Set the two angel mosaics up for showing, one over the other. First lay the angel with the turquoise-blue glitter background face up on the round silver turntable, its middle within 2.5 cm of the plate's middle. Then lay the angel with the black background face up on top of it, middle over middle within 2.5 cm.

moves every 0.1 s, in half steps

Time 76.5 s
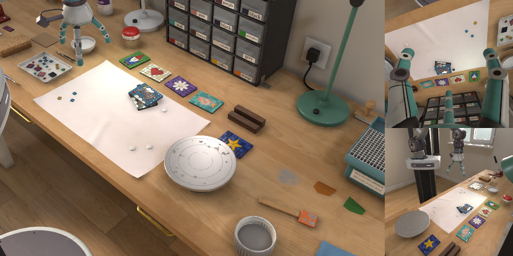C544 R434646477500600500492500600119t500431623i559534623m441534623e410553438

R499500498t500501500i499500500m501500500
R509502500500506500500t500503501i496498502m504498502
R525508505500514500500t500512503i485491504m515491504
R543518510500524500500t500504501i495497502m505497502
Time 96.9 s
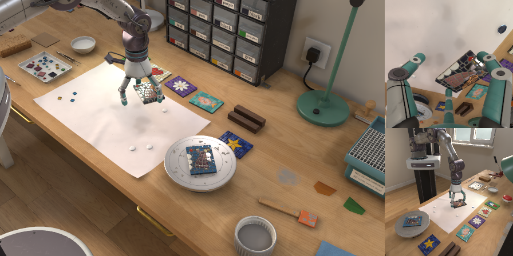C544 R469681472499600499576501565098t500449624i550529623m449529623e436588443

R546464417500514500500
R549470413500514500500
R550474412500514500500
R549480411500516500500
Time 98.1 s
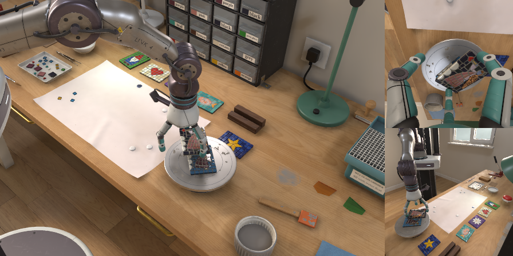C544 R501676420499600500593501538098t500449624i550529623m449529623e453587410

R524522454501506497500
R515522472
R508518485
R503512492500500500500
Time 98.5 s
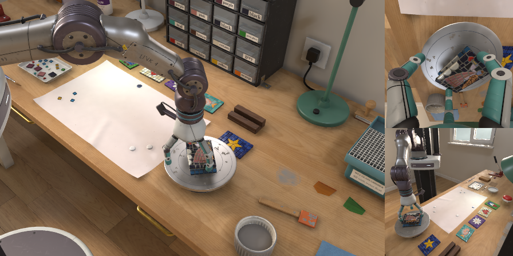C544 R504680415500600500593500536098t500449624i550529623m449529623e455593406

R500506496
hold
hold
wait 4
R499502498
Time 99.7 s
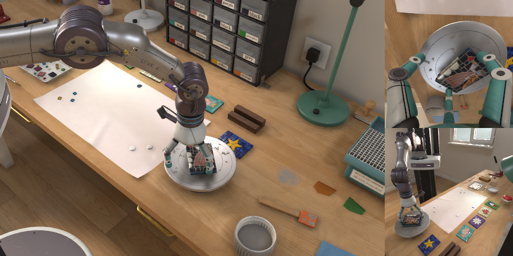C544 R504683415500600500593500536098t500449624i550529623m449529623e456596406

R498508496
R499510498
R499510498
R497496499
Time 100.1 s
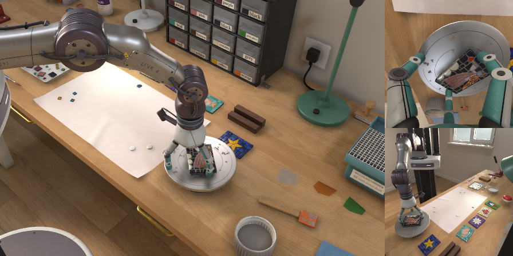C544 R504685415500600500593500536099t500449624i550529623m449530623e456597406

Rm511494502
R499498498
hold
hold
hold
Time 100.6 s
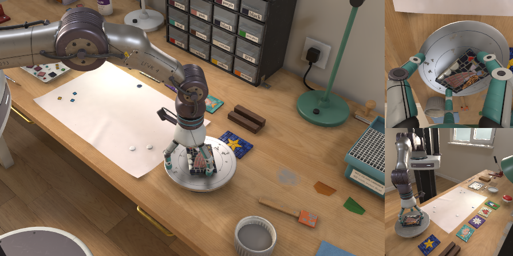C544 R504684415500600500593500536099t500449624i550529623m449529623e456596406

hold
Ri491495502
Rt500495500i496498502m505497502
R497490499t500488500i503502502m497501502
R496480497t500488499i507504500m493504500
R494462496t500490498i507504499m493504499
R487446495t500495499i505503499m496502499
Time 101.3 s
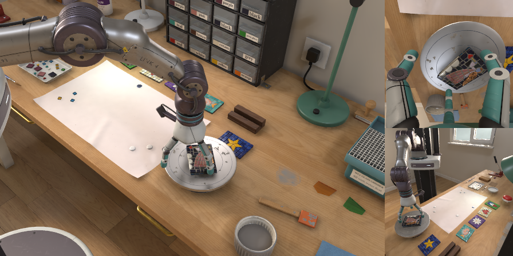C544 R504680415500600500593500536116t500436624i556532623m443533623e455593406

R472430494i502501500
R458422492t500499500
R445426489
R439438490
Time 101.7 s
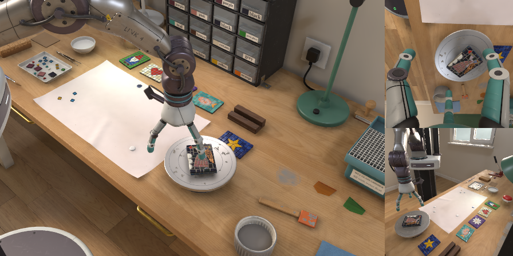C544 R498667414501600500593499536119t500433623i558534623m442533623e449575405

R442452491
R451466491
R462478492
R472486494
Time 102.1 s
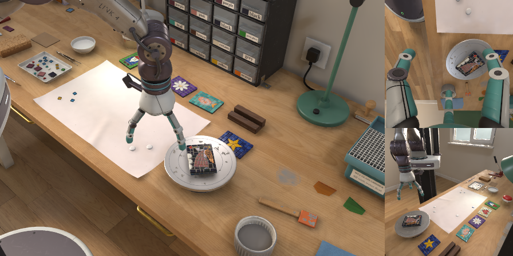C544 R487658412501600500593499536119t500433623i558534623m442533623e442563404

R485492496
R492496497
R496498497
hold
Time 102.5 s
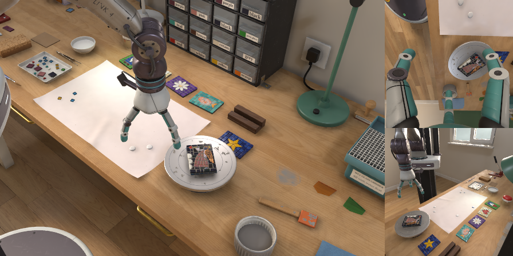C544 R485657411500600500593500536119t500433623i558534623m442533623e441562404

hold
hold
hold
hold
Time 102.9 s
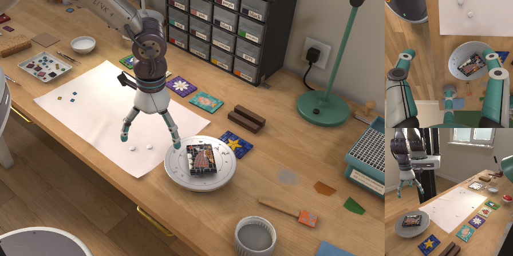C544 R485657411500600500593500536119t500433623i558534623m442533623e441562404

hold
hold
hold
hold
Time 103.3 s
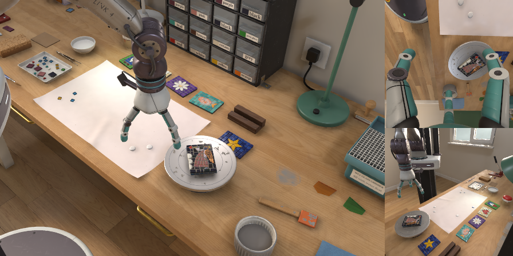C544 R485657411500600500593500536119t500433623i558534623m442533623e441562404

done
